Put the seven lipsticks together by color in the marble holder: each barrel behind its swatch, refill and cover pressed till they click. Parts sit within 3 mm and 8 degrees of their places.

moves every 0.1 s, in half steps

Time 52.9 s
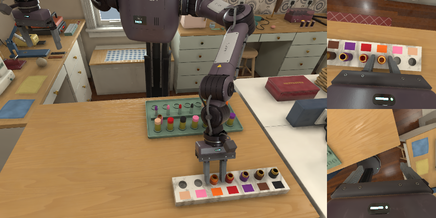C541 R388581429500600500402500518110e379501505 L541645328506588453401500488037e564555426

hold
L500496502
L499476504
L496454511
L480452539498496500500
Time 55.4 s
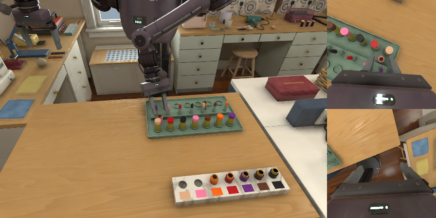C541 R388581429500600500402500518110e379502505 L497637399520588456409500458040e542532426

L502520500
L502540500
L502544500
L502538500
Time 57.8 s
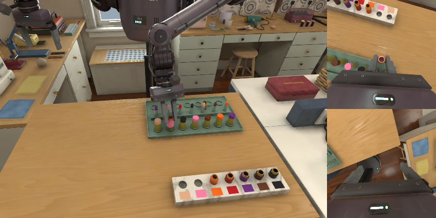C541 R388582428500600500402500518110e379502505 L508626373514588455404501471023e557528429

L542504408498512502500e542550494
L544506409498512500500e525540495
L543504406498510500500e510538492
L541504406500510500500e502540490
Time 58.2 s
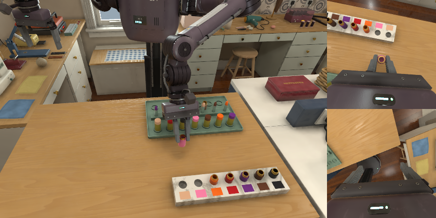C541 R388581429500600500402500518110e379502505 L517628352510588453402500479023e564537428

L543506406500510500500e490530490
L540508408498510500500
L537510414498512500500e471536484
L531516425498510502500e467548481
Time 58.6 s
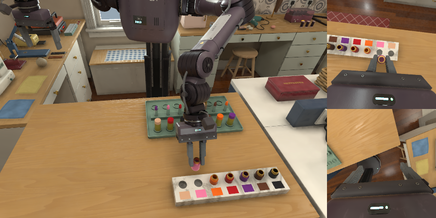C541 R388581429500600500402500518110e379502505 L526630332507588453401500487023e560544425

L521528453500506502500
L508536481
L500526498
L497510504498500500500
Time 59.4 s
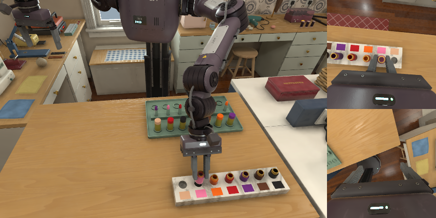C541 R388581429500600500402500518110e379502505 L528637327506588452401500488023e557551424

L501514504
L501514504
L502512502
L502514502
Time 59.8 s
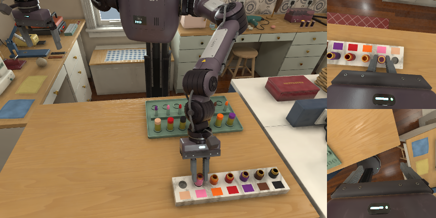C541 R388581429500600500402500518110e379502505 L528641327505588452401500488023e556553423

L501516504
L501516504
L502516502
L502512502
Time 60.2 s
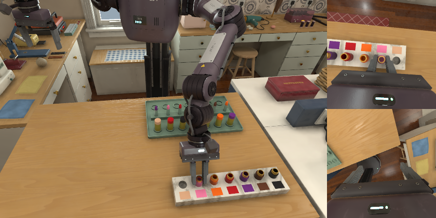C541 R388581429500600500402500518110e379502505 L528645327505588452401500488023e555555423

L501506504
hold
hold
L501502504502500500515
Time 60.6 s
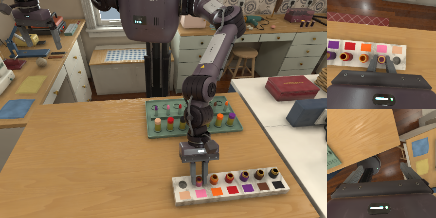C541 R388581429500600500402500518110e379502505 L528645327506588452401500488023e555555423

hold
L501502504500500500500
hold
hold
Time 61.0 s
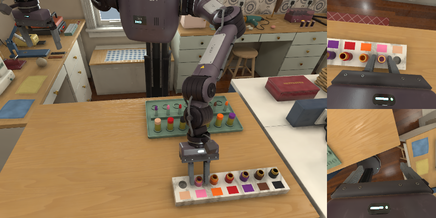C541 R388581429500600500402500518110e379502505 L528645327506588452401500488038e555555423

hold
L502484502
L502462502
L504450519500506500500
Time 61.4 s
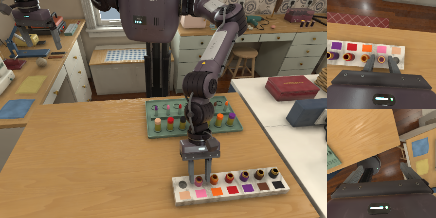C541 R388581429500600500402500518110e379502505 L528640327505588452401500489038e556554423

L509450549500518500500
L516462573500524500500
L521480590500526500500
L521494600502528500500
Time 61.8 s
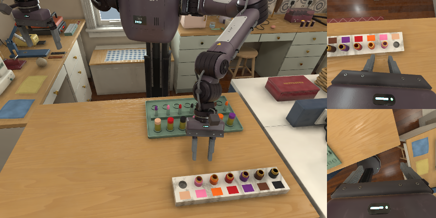C541 R388581429500600500402500518110e379502505 L531634344497588452400500507038e574546431

L519498602502528500500
L519496602500528500503
L519496602500528500500
L521496602502528500500
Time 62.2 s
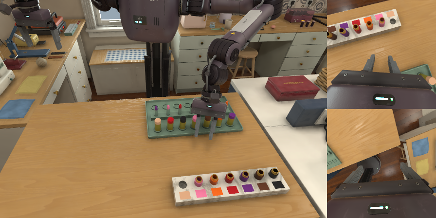C541 R388581429500600500402500518110e379502505 L536633366487588454404500528038e593546446

L521496602502528500500
L521496602500528500500
L519498602500528500500
L521498602502528500500
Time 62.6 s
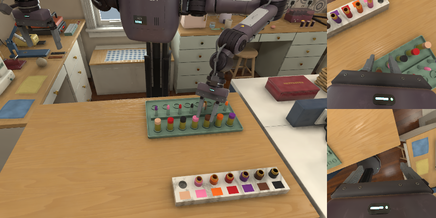C541 R388581429500600500402500518110e379502505 L540632388477588457412500548041e607552465

L521496602502526500500
L521496602500526500500
L519496602500528500500
L519500600502528500500
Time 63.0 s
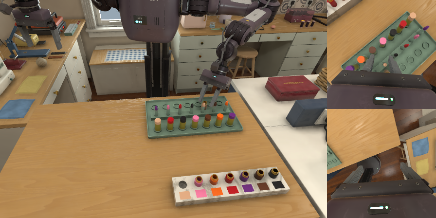C541 R388581429500600500402500518110e379502504 L544631410469587463424500565041e614562489

L518504595502528500500
L514516572500520498500
L508530540500510498500
L503530517
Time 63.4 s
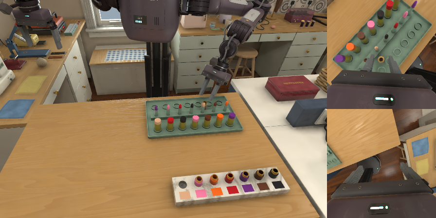C541 R388581429500600500402500518110e379501504 L547636423465588467433501574041e613567506

hold
hold
hold
hold
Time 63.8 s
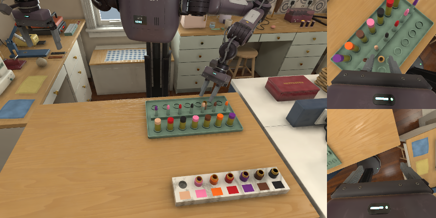C541 R388581429500600500402500518110e379501504 L547637423465588467432500574041e613567507

L500520502
L500542502
L500546502
L500538502
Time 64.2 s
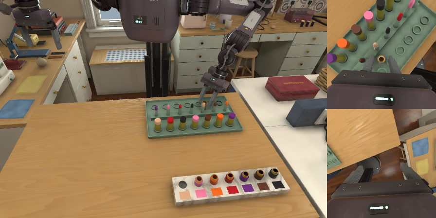C541 R388581429500600500402500518110e379501504 L547645423465588468432500574041e613565505

L500522502
hold
hold
L500498502500500500460
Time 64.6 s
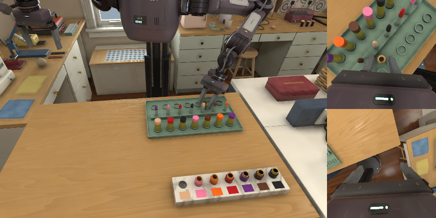C541 R388581429500600500402500518110e379501504 L547647423465588468432500574041e614565504

L500498502
hold
hold
hold
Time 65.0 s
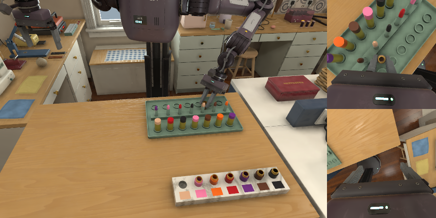C541 R388581429500600500402500518110e379501504 L547647423465588468432500574023e614565504

hold
L500494502
L500474502
L500450500500498500500
L498424500500488500500
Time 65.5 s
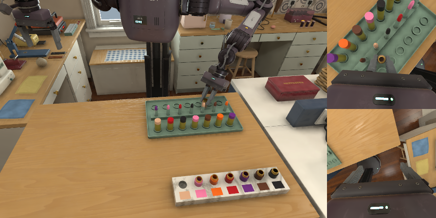C541 R388581429500600500402500518110e379501504 L547642423465588467432500573023e613565505

L497408493500480500500e498510498
L492408476500476500500e504504468
L486422455500476500500e508486430
L477460428500476500500
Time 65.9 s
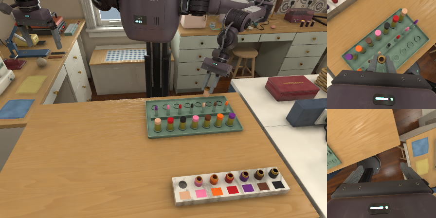C541 R388581429500600500402500518110e379501504 L546623417471588462421500561023e614565499

L469496406500476500500
L467512400500476500500
L466512402500474500500
L466510404498474500500
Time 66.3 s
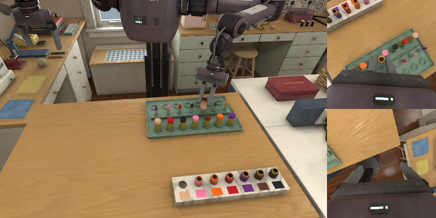C541 R388582428500600500402500518110e379502504 L539624395479588458411500545023e610555472

L466510404498476500500e449462394
L468510404498476502500
L469510400498474500500
L468512402498474500500
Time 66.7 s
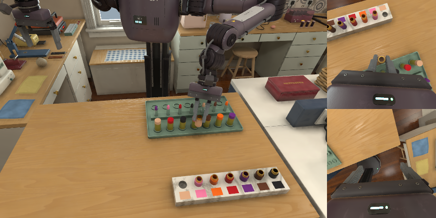C541 R388581429500600500402500518110e379502505 L531626374487588454404500527023e598548450

L468512402498476500500
L468512402500476500500
L470510402500476500500
L470510402498476500500e398502437
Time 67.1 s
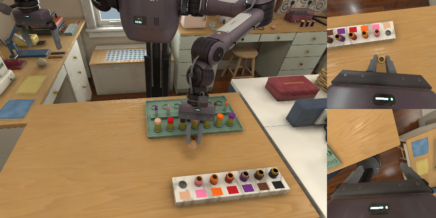C541 R388581429500600500402500518110e379502505 L524629351496588453400500509023e579548434

L470512404498474500500e389510444
L472510405498474500500
L476514414498478500500
L483520440498486500500
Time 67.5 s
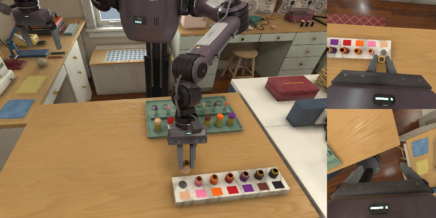C541 R388582429500600500402500518110e379502505 L517632330505588453400500490023e555552423

L492526468
L502518488
L506508499
hold
